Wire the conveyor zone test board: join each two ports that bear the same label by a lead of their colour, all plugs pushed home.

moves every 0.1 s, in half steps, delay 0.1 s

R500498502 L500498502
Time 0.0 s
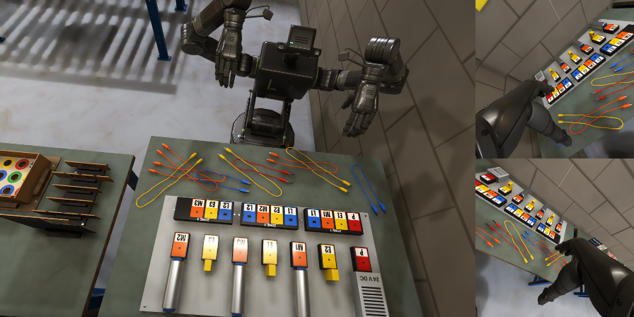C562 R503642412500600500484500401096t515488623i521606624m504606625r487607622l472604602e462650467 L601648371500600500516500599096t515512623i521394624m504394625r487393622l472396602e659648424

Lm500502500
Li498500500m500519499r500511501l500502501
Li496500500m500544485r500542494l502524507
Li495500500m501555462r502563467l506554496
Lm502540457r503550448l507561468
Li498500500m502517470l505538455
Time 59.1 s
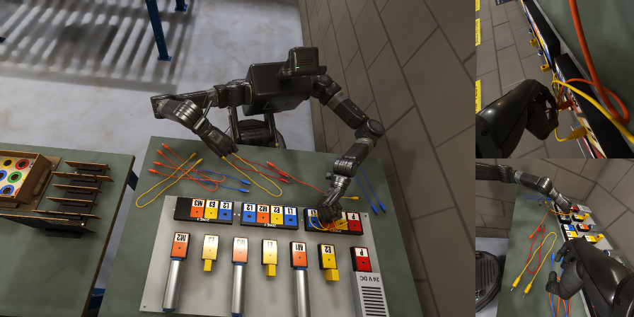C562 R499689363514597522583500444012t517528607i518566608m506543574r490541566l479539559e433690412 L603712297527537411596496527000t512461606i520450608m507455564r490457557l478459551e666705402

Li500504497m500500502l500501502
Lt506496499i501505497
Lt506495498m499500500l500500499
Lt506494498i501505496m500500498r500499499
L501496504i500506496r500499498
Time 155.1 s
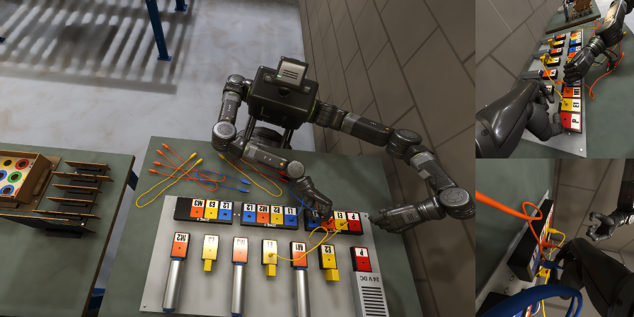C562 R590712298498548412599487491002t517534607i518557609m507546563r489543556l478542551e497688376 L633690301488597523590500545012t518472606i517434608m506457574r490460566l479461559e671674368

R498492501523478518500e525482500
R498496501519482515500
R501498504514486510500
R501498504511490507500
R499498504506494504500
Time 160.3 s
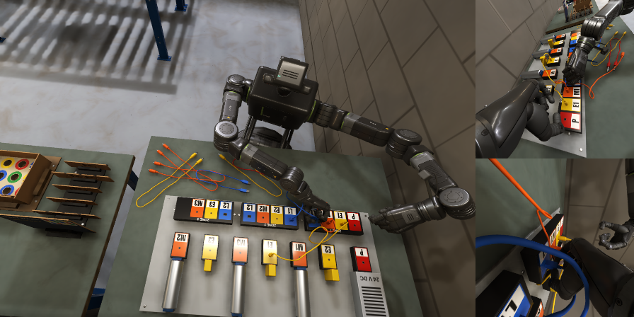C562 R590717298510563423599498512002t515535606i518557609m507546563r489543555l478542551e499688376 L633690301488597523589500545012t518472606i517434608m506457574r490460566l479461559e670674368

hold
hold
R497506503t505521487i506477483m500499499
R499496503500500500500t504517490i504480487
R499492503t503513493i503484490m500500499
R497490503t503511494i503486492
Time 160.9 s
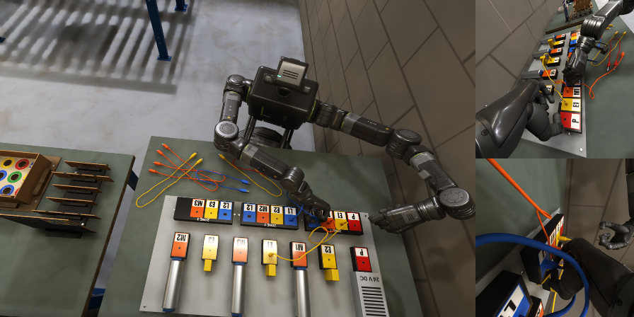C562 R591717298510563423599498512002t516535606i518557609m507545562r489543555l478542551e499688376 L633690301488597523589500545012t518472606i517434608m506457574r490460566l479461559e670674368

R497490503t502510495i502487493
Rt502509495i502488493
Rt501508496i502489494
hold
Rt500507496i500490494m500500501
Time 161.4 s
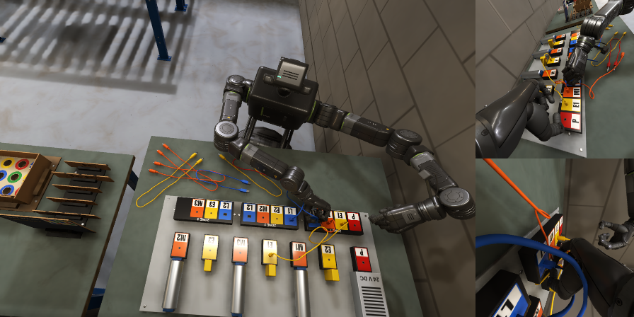C562 R591716298510563423599498512003t518534607i520557610m507545562r489543555l478542551e499688376 L633690301488597523590500545012t518472606i517434608m506457574r490460566l479461559e671674368

hold
Rt500507497
hold
Rt501506497i502492495m500499501r500500501l500500501
R499496503500500500500t500501499i500499497m500499505l500500503
Rt500496500i500506498m500500507r501498506l501498506
Rt499494501i499509498m500499509r501498509l501498507
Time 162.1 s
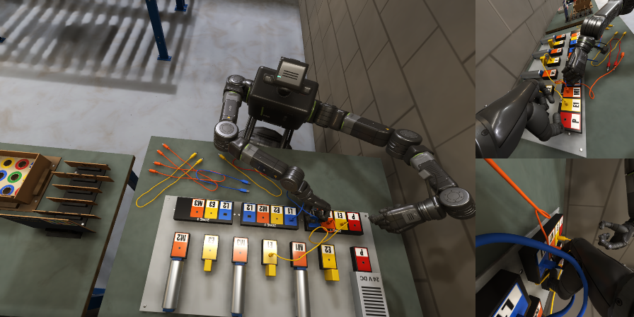C562 R590717298510563423599499512003t518533607i518558609m507544566r490543557l478542553e499688376 L633690301488597523590500545012t518472606i517434608m506457574r490460566l479461559e671674368

R494484521t499494501i499508499m500499508
R486460549503502501500t499496500i499504500m499500507r500499505l501499503
R473436559507508502500t500498499e465436522
R456424548513520502500m499500500
R444422528517528501500m500500499
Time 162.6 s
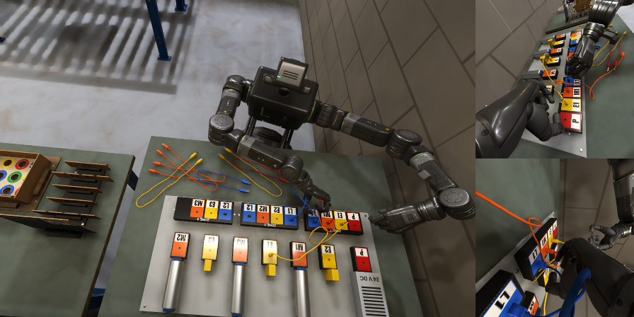C562 R587707306507565424600499508014t517526607i517567608m506544576r490540566l479539559e494680379 L633690301488597523590500545012t518472606i517434608m506457574r490460566l479461559e671674368

R439424511519530500500
R442430502519528500500t500501500
R449440499517524501500m500500499
R467460502511516501500
R484480503t500501500
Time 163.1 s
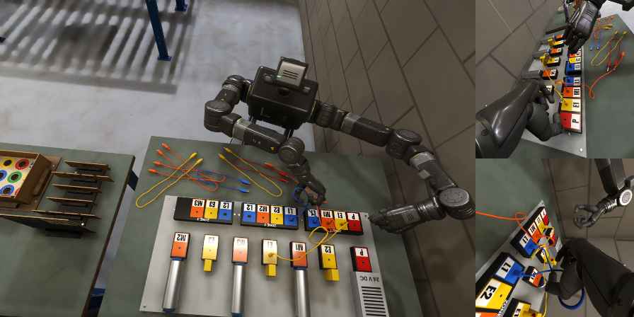C562 R572691308489576436599500484013t517527606i517567608m506544574r490540566l479539559e490667385 L633690301488597523590500545012t518472606i517434608m506457574r490460566l479461559e671674368

hold
hold
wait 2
R489498545504506499500e478480517
R477498585508512498500e458464532
R455494596513520496500e446460542
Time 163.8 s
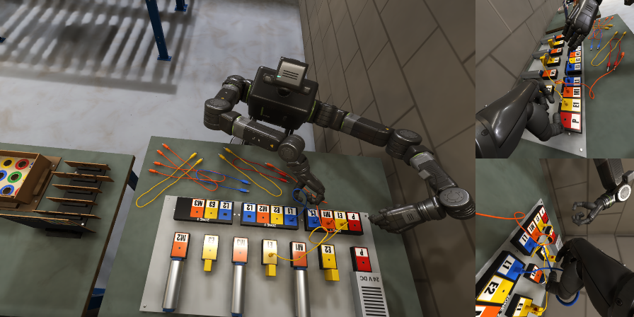C562 R571690311488577438598500481013t517528606i517566608m506544574r490540566l479539559e488665386 L633690301488597523590500545012t518472606i517434608m506457574r490460566l479461559e671674368

R440496582519528494500
R425500562523534493500
R420502546523532493500
R426500536520528491500e455494531
R440496530515522493500e465494528
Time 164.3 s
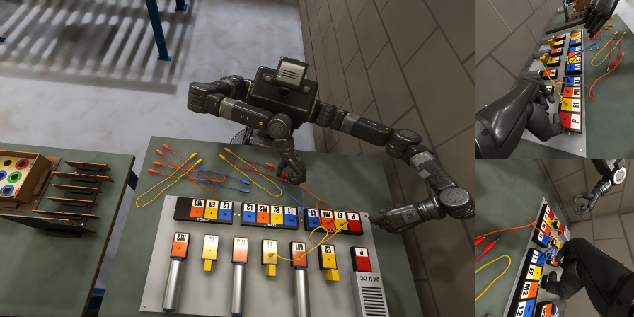C562 R555690330479586454591500458013t517528606i517566608m506544574r490540566l479539559e474657397 L633690301488597523590500545012t518472606i517434608m506457574r490460566l479461559e670674368

R466496519507514496500
R488498508
hold
hold
hold
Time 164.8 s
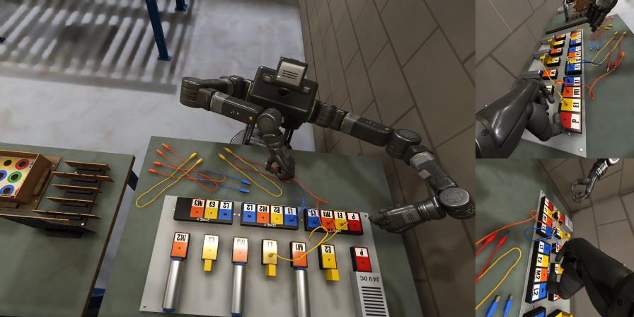C562 R547690334478590462586500449013t517528606i517566608m506544574r490540566l479539559e468657401 L633690301488597523590500545012t518472606i517434608m506457574r490460566l479461559e670674368

hold
hold
hold
hold
hold
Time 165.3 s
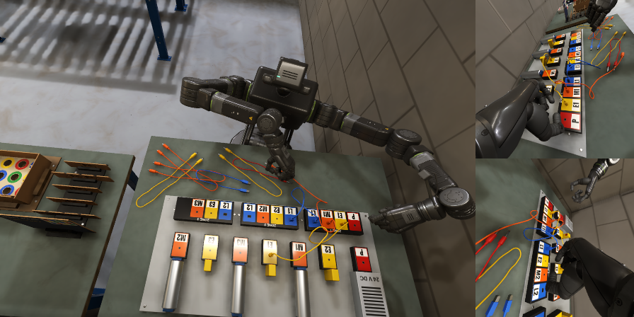C562 R547690334478590462586500449013t517528606i517566608m506544574r490540566l479539559e468657401 L633690301488597523590500545012t518472606i517434608m506457574r490460566l479461559e670674368

hold
hold
hold
R463498529509508495500
R427496555517516488500
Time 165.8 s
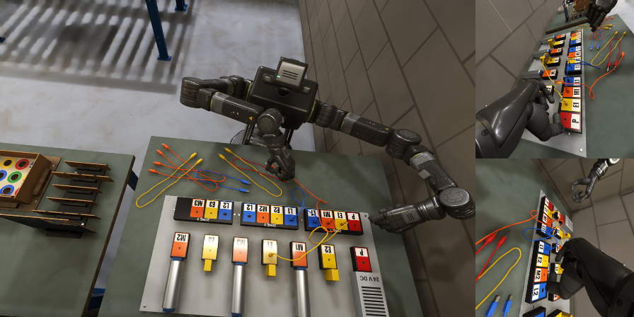C562 R547690335478590463586500449013t517528606i517566608m506544574r490540566l479539559e468657401 L633690301488597523590500545012t518472606i517434608m506457574r490460566l479461559e670674368

R406494568524522484500e422516558
R408496567526522481500e429518560
R412496566526524481500e432522564
R412496566525526479500e433530567
R410496567524526478500e437534573
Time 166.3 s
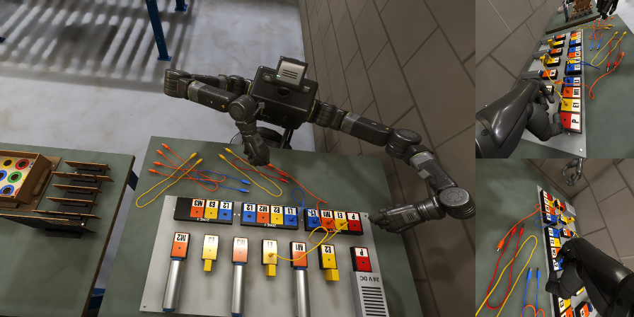C562 R524690352487598486574500433013t517528606i517566608m506544574r490540566l479539559e451661416 L633690301488597523590500545012t518472606i517434608m506457574r490460566l479461559e671674368

R410496567522524478500e440540576
R410496567520524477500e446542580
R411496568521524474500e450548585
R411496568519524475500e458548587
R413498563517524476500
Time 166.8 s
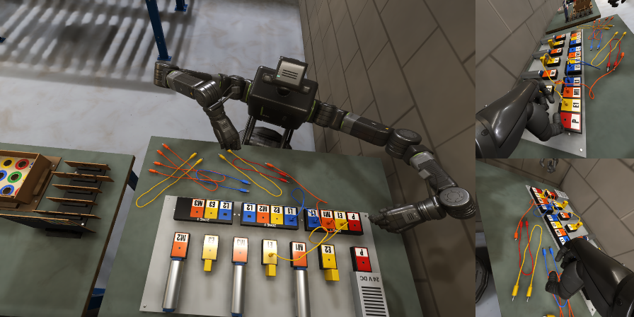C562 R502690370509599505557499418013t517528606i517566608m506544574r490540566l479539559e435671437 L633690301488597523590500545012t518472606i517434608m506457574r490460566l479461559e671674368

R429498552514520479500
R450498539512514484500
R473498521
hold
hold
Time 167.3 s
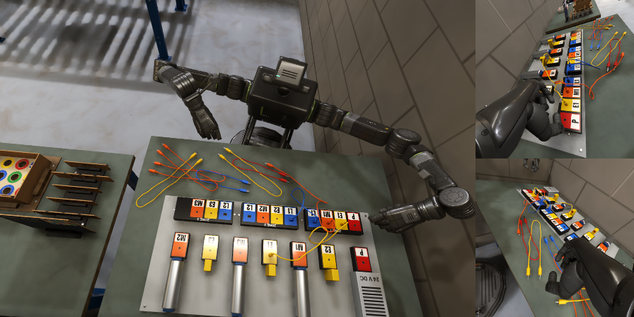C562 R489690380524596512546500411013t517528606i517566608m506544574r490540566l479539559e430682453 L633690301489597523590500545012t518472606i517434608m506457574r490460566l479461559e670674368

hold
R499498503500502500500
hold
hold
R501498502 B497498500
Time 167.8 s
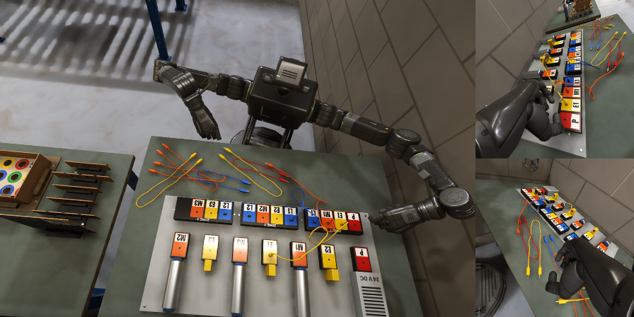C562 R489690380524596512545500411013t517528606i517566608m506544574r490540566l479539559e430682453 L633690301489597523590500545012t518472606i517434608m506457574r490460566l479461559e670674368

B488491500
B475482499
B464474499
B457469499
B454466499
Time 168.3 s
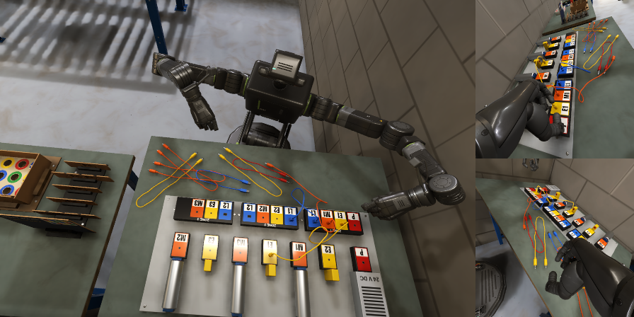C562 R485689394523596512545500411013t517528606i517566608m506544574r490540566l479539559e426682465 L628689315488597523590500544012t518472606i517434608m506457574r490460566l479461559e667674379

B456468499
B465475499
B474482499
B487491500
hold
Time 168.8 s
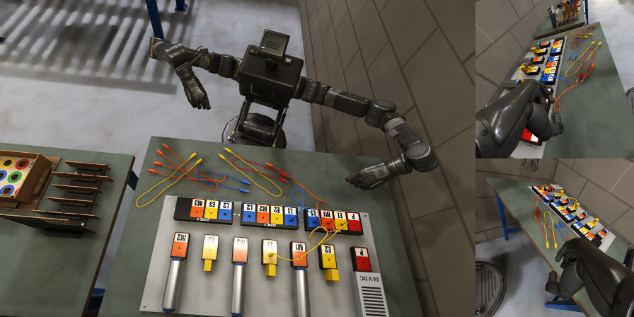C562 R477690417524596512545500410013t517528606i517566608m506544574r490540566l479539559e419682489 L620689338489597523590500544012t518472606i517434608m506457574r490460566l479461559e659674402

hold
hold
hold
hold
hold
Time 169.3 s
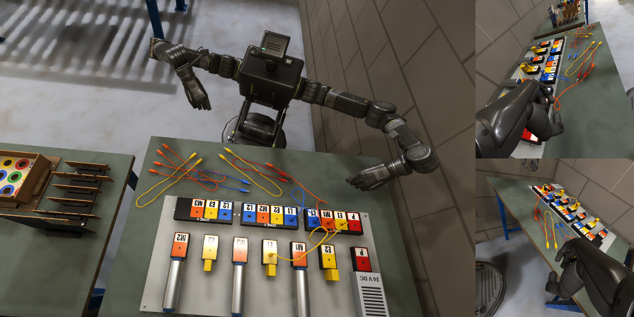C562 R477690416524596512545500411013t517528606i517566608m506544574r490540566l479539559e418682489 L621690337489597523590500544012t518472606i517434608m506457574r490460566l479461559e659674403

hold
hold
hold
hold
L477504514501496502500
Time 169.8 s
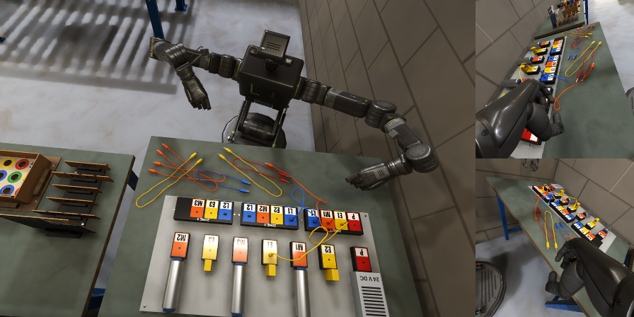C562 R477690416524596512545500411013t517528606i517566608m506544574r490540566l479539559e418682490 L621690337489597523590500544012t518472606i517434608m506457574r490460566l479461559e659674403

L450512522503490501500
L424522533505482503500
L410526540508476506500
L405528544509472508500
L403530544509472508500
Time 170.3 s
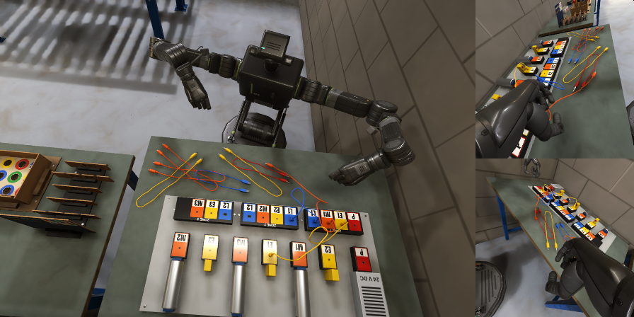C562 R477690416524596512545500411013t517528606i517566608m506544574r490540566l479539559e418682490 L604695344483595526583500556012t518472606i517434608m506457574r490460566l479461559e664678407

L402532542509472508500
L404532542509472508500
L404532542508472510500
L405534544508470510500
L405536544508470510500
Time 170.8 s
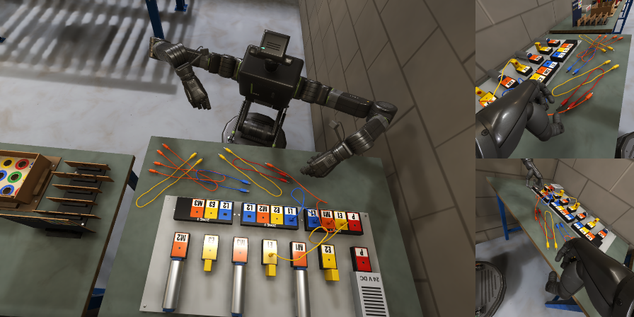C562 R477690416524596512545500411013t517528606i517566608m506544574r490540566l479539559e418682490 L579704354470592527567500575012t518472606i517434608m506457574r490460566l479461559e666681409

L406538541508472510500
L412546539506472511500
L421554534506472511500
L444560527505478509500
L470558516504486505500
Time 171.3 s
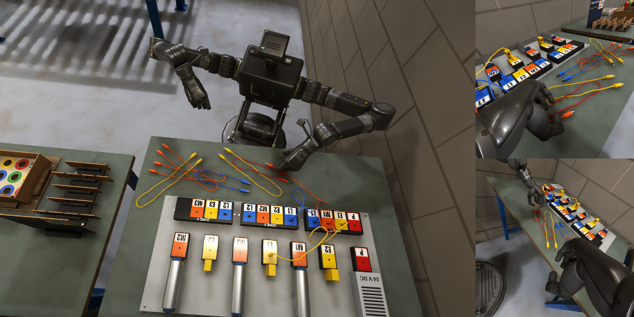C562 R477690416524596512545500411013t517528606i517566608m506544574r490540566l479539559e418682490 L556716364456587523546500589012t518472606i517434608m506457574r490460566l479461559e662680405

L490540508
L499524503
hold
hold
hold
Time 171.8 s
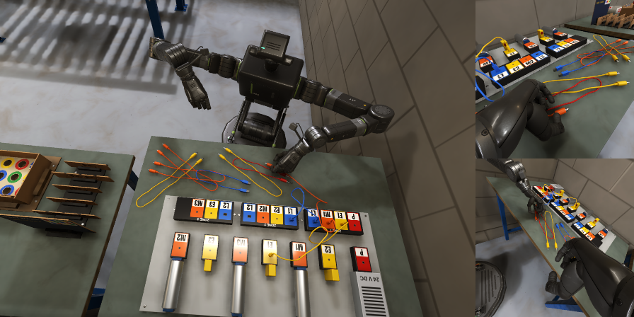C562 R477690416524596512545500411013t517528606i517566608m506544574r490540566l479539559e418682490 L553724365454586522543500590012t518472606i517434608m506457574r490460566l479461559e661681402

hold
hold
L502498499
L504498499
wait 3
L497508505496498493500
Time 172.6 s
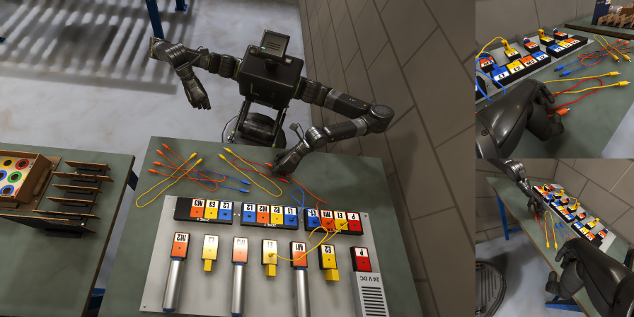C562 R477690416524596512545500411013t517528606i517566608m506544574r490540566l479539559e418682490 L553724364454586522543500591012t518472606i517434608m506457574r490460566l479461559e661681403

L494520506492496488500e484480490
L492528509491494484500
L496528506493494483500
L499522504496496489500
L501514502
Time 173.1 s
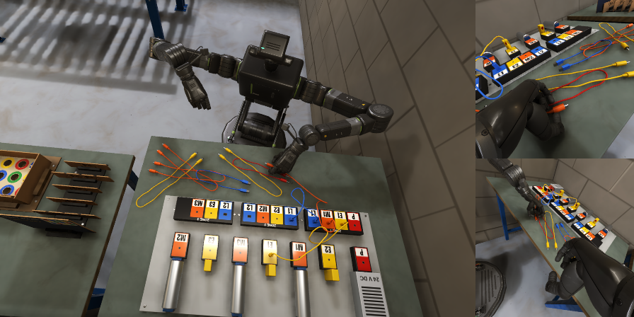C562 R477690416524596512545500411013t517528606i517566608m506544574r490540566l479539559e418682490 L552730365464592515539500592012t518472606i517434608m506457574r490460566l479461559e657678400

L501506502
hold
hold
Lt500497500i500502500
L501502504500500500500t500495500i501505500
hold
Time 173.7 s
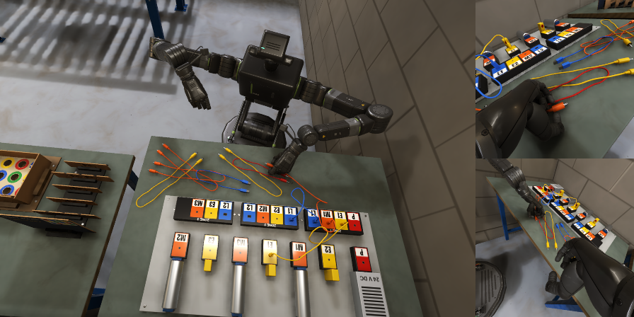C562 R477690416524596512545500411013t517528606i517566608m506544574r490540566l479539559e418682490 L552731365464592514539500592011t518472606i517435607m506457574r490460566l479461559e656678399

Lt500497500i501505501
Li500504501
Lt500498500i500505500
Lt500498500i500505500
Lt500499500i500501500
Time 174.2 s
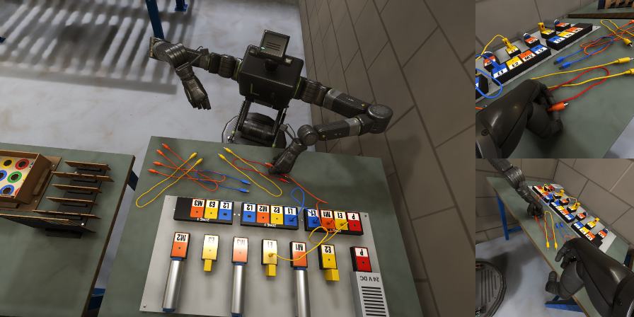C562 R477690416524596512545500411013t517528606i517566608m506544574r490540566l479539559e418682490 L553731365464592514538501592003t518467607i518441608m506457574r490460566l479461559e656678399

Lt501492495i502509495m500500498r500500499l500500499
Lt502482489i504517489m500500497r500500497l501500497
L501496502t503476484i505522484m500500497
L501464497m500500497r500500497l501499497
L503432491m500500497r500500497
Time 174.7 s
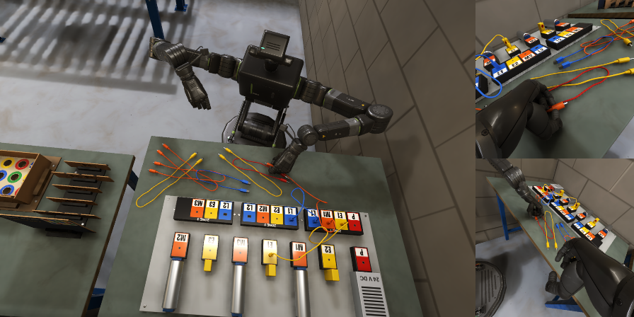C562 R477690416524596512545500411013t517528606i517566608m506544574r490540566l479539559e418682490 L553731365465592514538500592000t518465606i518442607m506457572r490460563l479461557e656678399

L503424484t502480488i504520487m500500497l500500498
L505442482t501485491i503516490m500500497r500500497l500500498e496480506
L502468487t501489494i503512493m500500497l500500498
L503486495t501490494i502512493m500500497r500499497l500499498
Lm500500497r500499497l500499498
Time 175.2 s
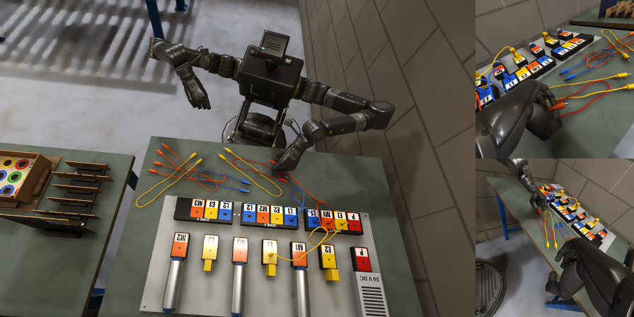C562 R477690416524596512545500411013t517528606i517566608m506544574r490540566l479539559e418682490 L553718361465592515539500592000t518465606i522443609m507456567r490460559l479460554e656673401

hold
Lt503488493i496510494m500499498r500499498l500499499
hold
hold
Lm500499499r499498499l500499499
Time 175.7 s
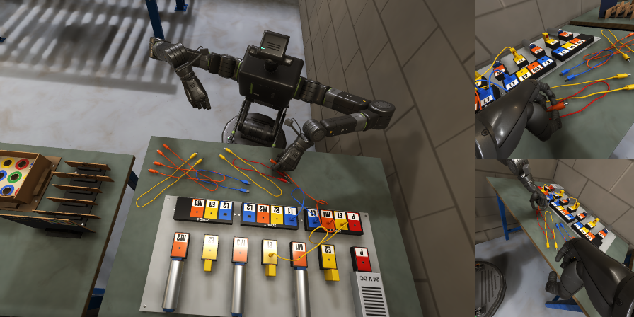C562 R477690416524596512545500411013t517528606i517566608m506544574r490540566l479539559e418682490 L553717361464592515539500592001t517465606i520443608m507456563r490458556l478459551e656673401

L501488497497502497500
L502456487493510485500
L503426478489516474500e466470486
L503414470486520469500
L506420460485522467500
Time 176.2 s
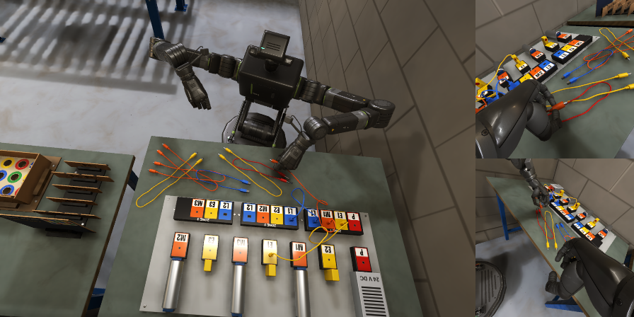C562 R477690416524596512545500411013t517528606i517566608m506544574r490540566l479539559e418682490 L554710359474596512544500590001t518465606i519443608m507455562r490457555l478458550e653670400

L510430446484522470500
L511442436482522470500t502487493i502512493
L514458426480520471500t503484491i503514491
L514470420478520471500t503482489i504517489e453482484
L515484417479520473500t503480487i504519487e456490483
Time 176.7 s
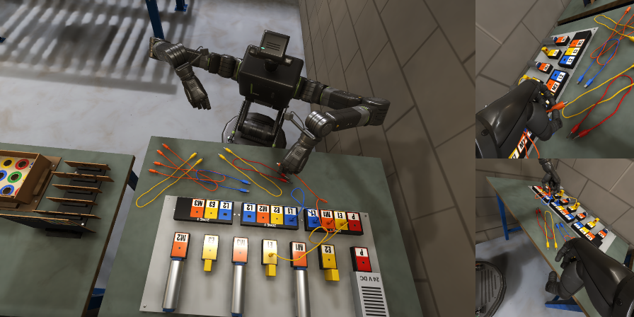C562 R477690416524596512545500411013t517528606i517566608m506544574r490540566l479539559e418682490 L557694343503600500560498580001t518465606i519443608m507455562r490457555l478458550e641662396

L516492415477522474500t503478485i505520485e460498481
L518496414477522474500t503476484i505521484e462504479
L516498415475522475500e464506480
L515496415473522475500e464508480
L516500415474522477500e469514481
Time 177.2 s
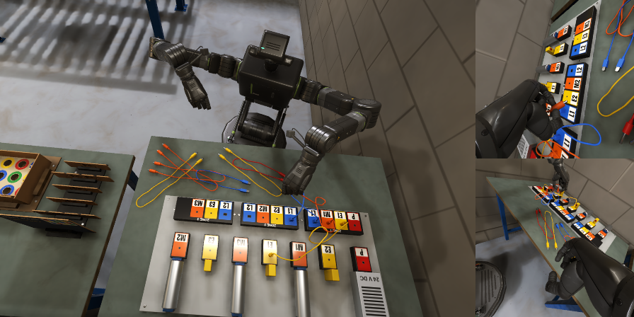C562 R477690416524596512545500411013t517528606i517566608m506544574r490540566l479539559e418681490 L562692320524595478574497567001t519465606i518443608m507455562r490457555l478458550e630661391

L516498415472522480500e470516480
L516498415472522480500
L517498417470522480500
L515498417469522481500
L516498415469522481500
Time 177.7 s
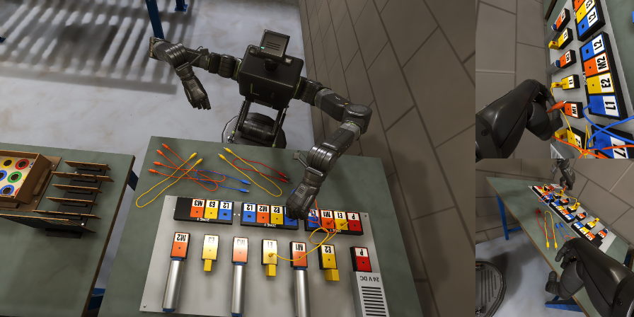C562 R477690416524596512545500411013t517528606i517566608m506544574r490540566l479539559e418681490 L566691296534581452585495553001t519464606i518443608m507455562r490457555l478458550e623665386

L516500415469522483500
L517506417468522485500
L518514419468522485500e475540483
L516528425468522485500
L513542437468522487500
